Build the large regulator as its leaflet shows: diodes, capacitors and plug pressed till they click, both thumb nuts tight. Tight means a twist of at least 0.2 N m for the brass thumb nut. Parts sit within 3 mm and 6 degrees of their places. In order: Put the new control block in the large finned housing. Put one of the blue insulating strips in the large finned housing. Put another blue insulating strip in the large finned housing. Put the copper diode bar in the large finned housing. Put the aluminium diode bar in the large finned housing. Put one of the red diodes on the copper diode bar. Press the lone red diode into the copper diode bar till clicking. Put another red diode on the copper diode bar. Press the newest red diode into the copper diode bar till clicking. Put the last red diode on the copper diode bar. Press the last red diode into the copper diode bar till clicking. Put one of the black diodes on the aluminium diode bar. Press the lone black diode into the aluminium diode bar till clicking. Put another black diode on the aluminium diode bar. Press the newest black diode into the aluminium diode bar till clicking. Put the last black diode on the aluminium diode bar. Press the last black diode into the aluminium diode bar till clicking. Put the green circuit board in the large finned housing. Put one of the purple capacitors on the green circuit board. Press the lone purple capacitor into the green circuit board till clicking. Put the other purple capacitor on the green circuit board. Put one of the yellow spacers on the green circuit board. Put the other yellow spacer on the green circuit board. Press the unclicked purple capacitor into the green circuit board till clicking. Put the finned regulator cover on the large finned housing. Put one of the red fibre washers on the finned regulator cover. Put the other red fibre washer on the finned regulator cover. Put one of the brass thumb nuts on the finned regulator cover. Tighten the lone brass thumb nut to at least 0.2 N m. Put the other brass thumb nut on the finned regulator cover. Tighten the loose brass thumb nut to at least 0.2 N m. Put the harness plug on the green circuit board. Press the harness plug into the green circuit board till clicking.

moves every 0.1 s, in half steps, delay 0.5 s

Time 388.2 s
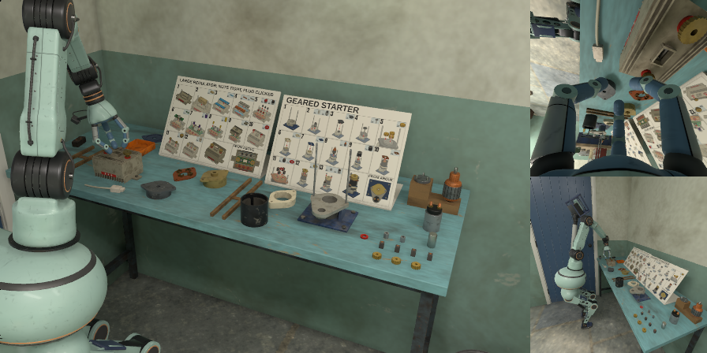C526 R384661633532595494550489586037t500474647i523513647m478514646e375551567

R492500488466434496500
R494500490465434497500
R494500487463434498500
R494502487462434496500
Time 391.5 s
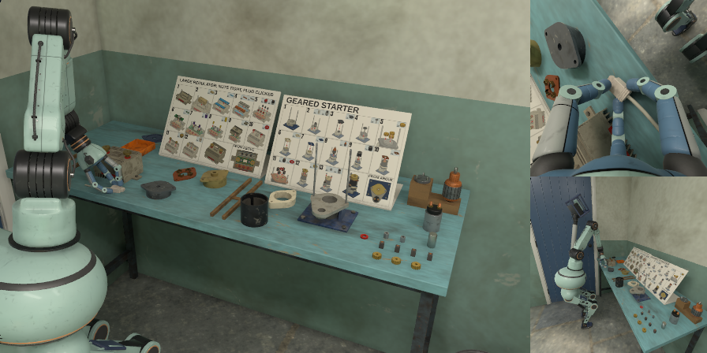C526 R384690620556582490419557515026t500480647i519511646m481510647e366563589

Rt500505500
Rt500503498i496498498m505498498
Rt500505497i493496497m508496497
hold
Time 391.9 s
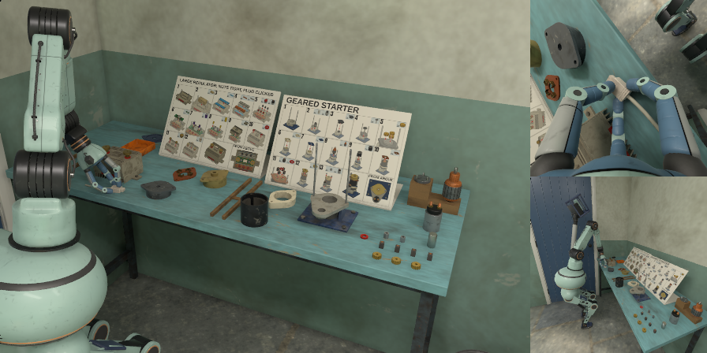C526 R384690620556582490419557515022t500486647i519511646m481510647e366563589

Rt500505497i492496497m508496497
Rt500505498i491496497m508496497
Rt500506497i490496496m509495496
R500498500i489495496m511495495
R500484500t500507496i488495495m512494495
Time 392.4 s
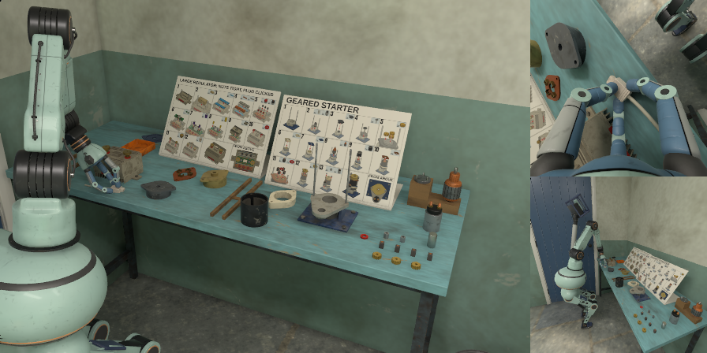C526 R384690620557582490419557515018t500490646i518510646m482510646e366563589

R498468501503504501500t500507497i487495494m513495494
R491462501525520503500i485494493m515494493
R484462501548538505500t500505497i484494492m516494492
R479464501558548508500t500506496i483493491m517494491
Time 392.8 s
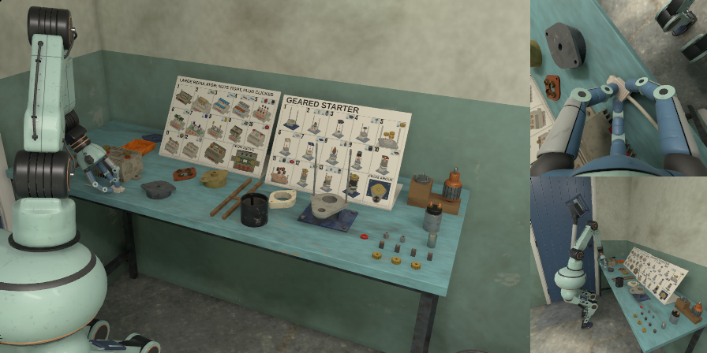C526 R383690620557582490420558515016t500492646i517509646m483509646e366563589

R481466503558552513500m518494491
R481466507560554516500t500505497i483494491
R484466512560554519500i482494491
R489466524556552521500t500504498i482495491
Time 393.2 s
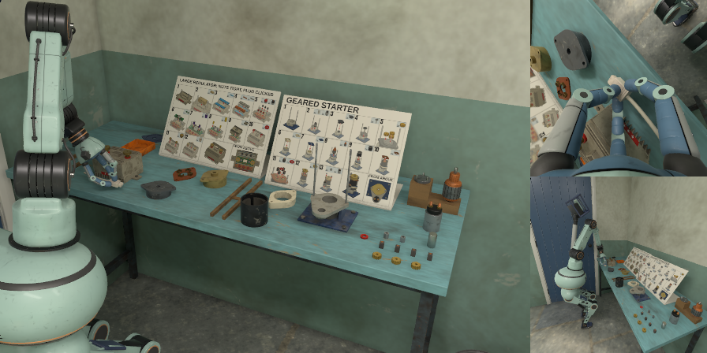C526 R382683620554584495421553530013t500495644i517508646m483508646e367559583

R494468532554552525500m519495491
R499468543554554529500
R505466552554554532500
R508466561552554536500i481495491
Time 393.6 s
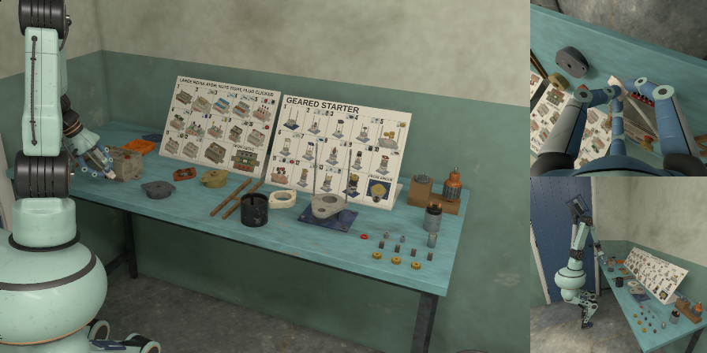C526 R378677621548587511435527571012t500496643i517508646m483508646e370552569

R510468567550552537500
R513470568549550540500t500503499m520495490
R512476563545546540500
R508500545530530528500
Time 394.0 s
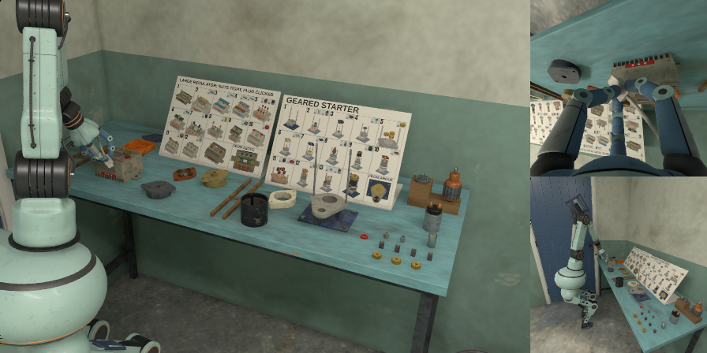C526 R376668630538587532474477594012t500496644i517508646m483508646e373549559

R502522522515514512500i481496491
R500520507505504504500
Rt500502499m520496490
hold
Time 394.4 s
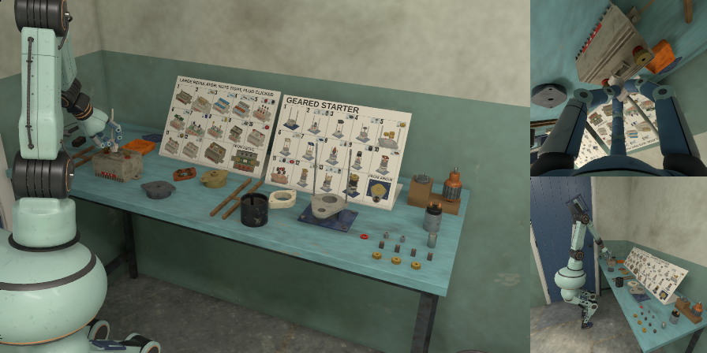C526 R378662645529581550521443580012t500495644i517508646m483508646e375548556

hold
R505504504488502503500
R506508506477502508500t500501499
R499514503481500507500t500501500
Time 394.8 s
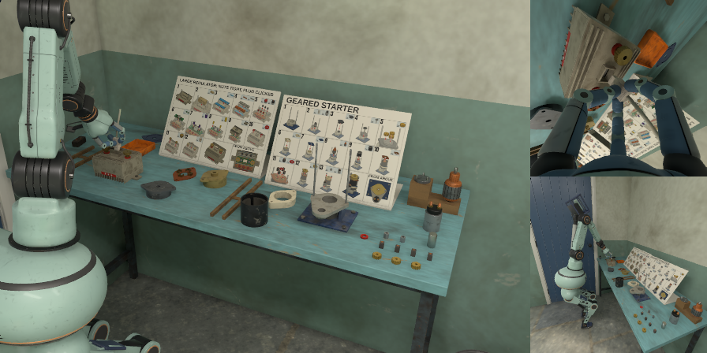C526 R379664650527579555534439571012t500496644i517509646m483508646e375549560

R496518498492500505500
R496512491t500501500
R495504489i480496491
R495500489
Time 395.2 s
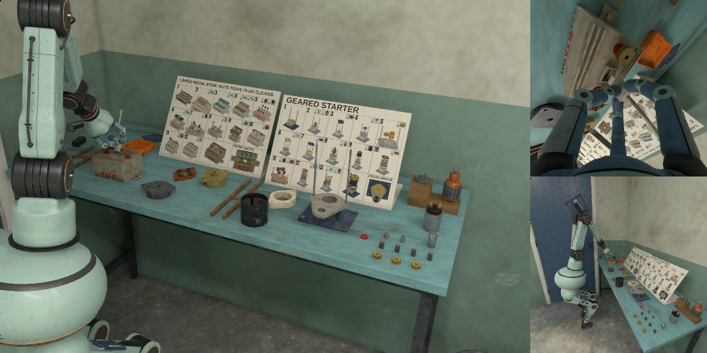C526 R379665650526583550536444574012t500496644i517509646m483508646e375549561

R494500490i480497490
R495500492t501500500m520496490
R497500492
R498500494t500507496i485492492m516492492
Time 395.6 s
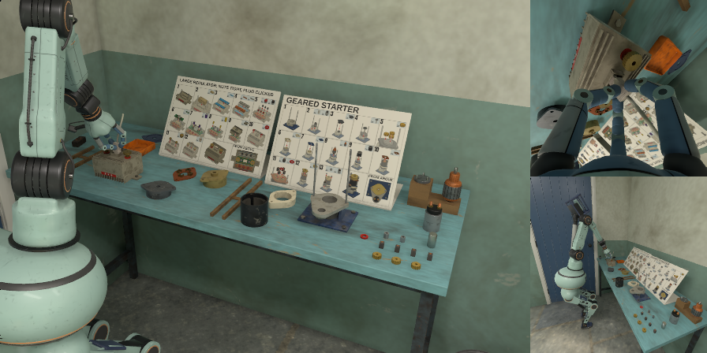C526 R379668649523587545538450578012t500495644i517509646m483508646e375550563

hold
Rt500506496
Ri483494492
R500500500t500504498
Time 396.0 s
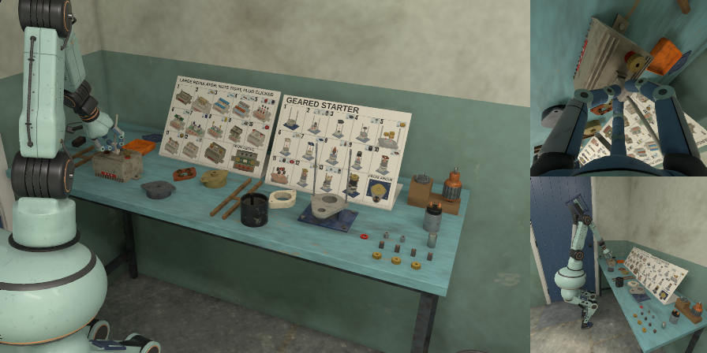C526 R378668647523586545538450578012t500495644i517509646m484509646e375550562

R502500506
R505500511501504502500
R504498509m517494492
hold
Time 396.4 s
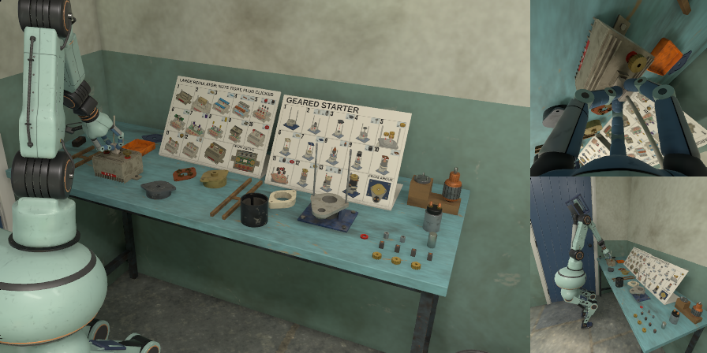C526 R378668647523586545538450578010t500498643i517507646m484507646e375549562

Rm517495491
hold
hold
R500502500502500499500
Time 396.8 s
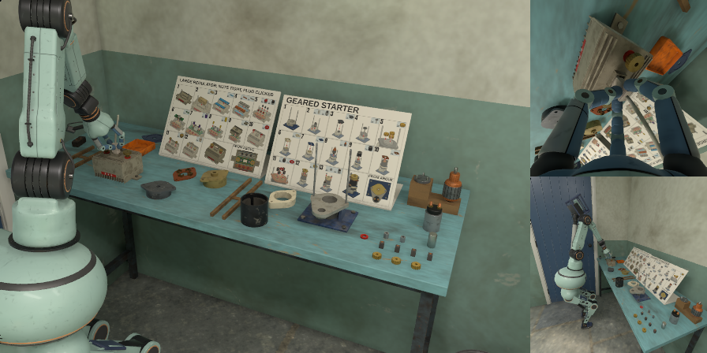C526 R378668648523586545539450577010t500498643i517507646m483507646e375550562

R500502500503500498500i482495491m518496491
R500504500
R500506500
R500508500
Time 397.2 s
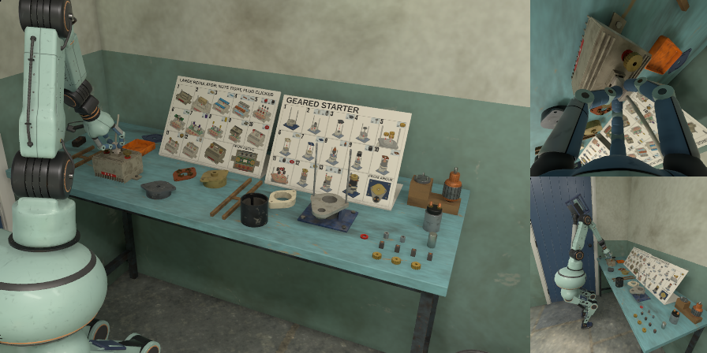C526 R378667648523586545539450577010t500498643i517508646m484507646e375550563

R500508500
R500508500
R500508500
R500508500t500502498i482495491
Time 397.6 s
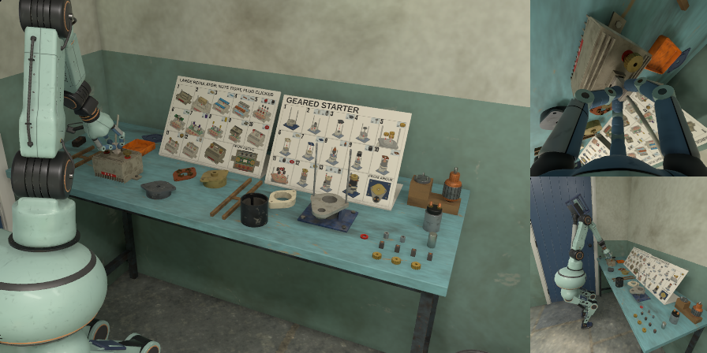C526 R378668648524585546539448576010t500498643i517508646m484507646e375550563

R500508500i482495491
R500508500i482496491m518495491
Rt500502499
Rt500501500
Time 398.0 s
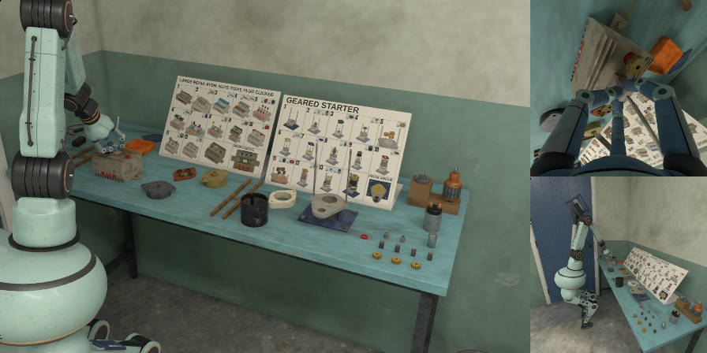C526 R378670648524585546539448576010t500498643i517508646m484508646e375550564

hold
Ri487496494m514496494
R500502500i495499498m505499498
R500500500t500499500i501501500m499501500
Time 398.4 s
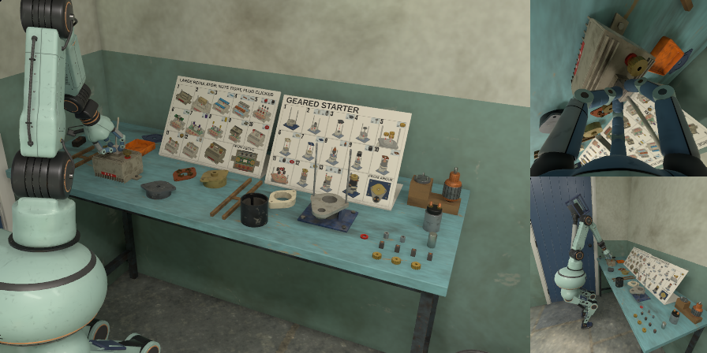C526 R378670648524585546539448576010t500498642i517508646m484508646e374551565

R500498500t500497500i502502500m497502500
R501496502497500499500t500494500i504502500m496502500
R504494502487498506500t500481502i509506500m492506500
R503494505479496511500t500482503i507505500m494505500
R500496507485496510500t500485503i502502500m498502500
Rt500493502i497499501m502499501
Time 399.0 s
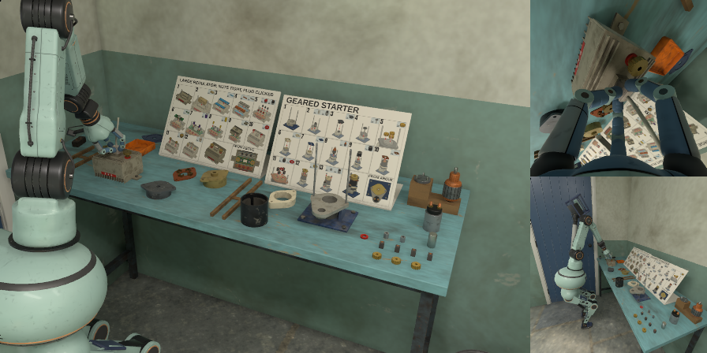C526 R378670648524585546539448576012t500498642i518509646m482509646e374551565

hold
hold
Ri499500500m501500500
hold
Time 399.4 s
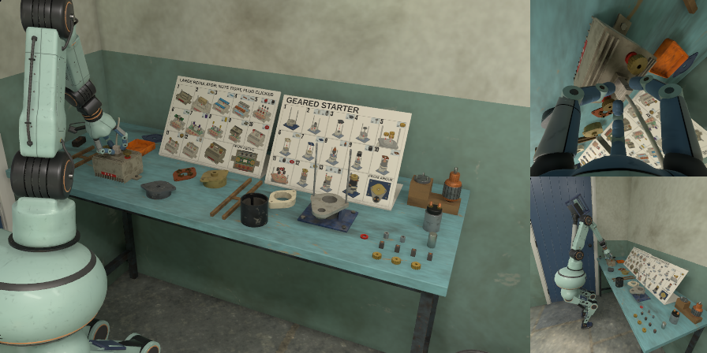C526 R379669648521589541540454580028t500486644i523512646m477512646e375551565

R500498500
R503496501
Rt500504501i496497500m505497500
hold
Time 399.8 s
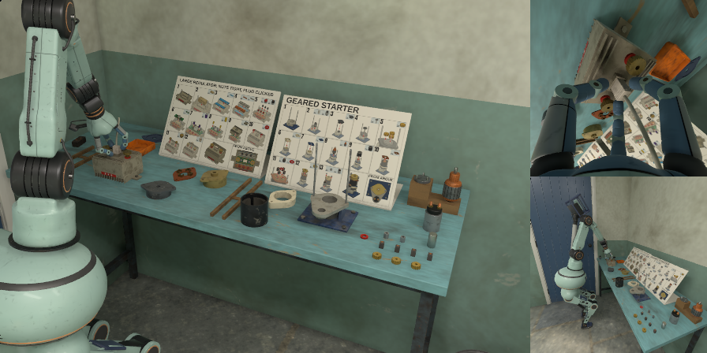C526 R378669649518591537540459582035t500475646i522512647m478512647e375551566

Rt500505500i496497500m505497500
Rt500506500i495498500m505497500
Rt500506500i499500500m501499500
Rt500505500m501500499
Rt500506500
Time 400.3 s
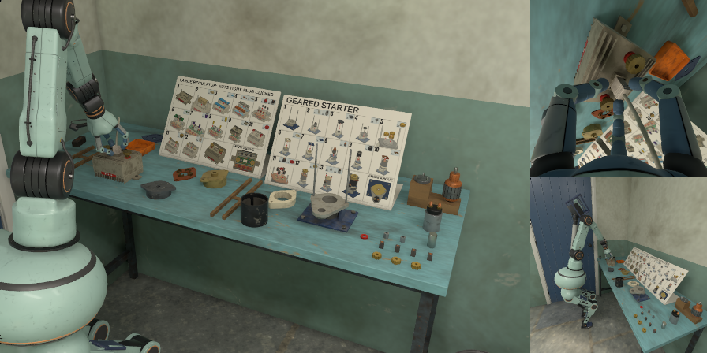C526 R379669649518591537540459582033t500476646i522512647m479512647e375551565

Rt500506500
Rt500506499
Rt500506499
Rt500505500
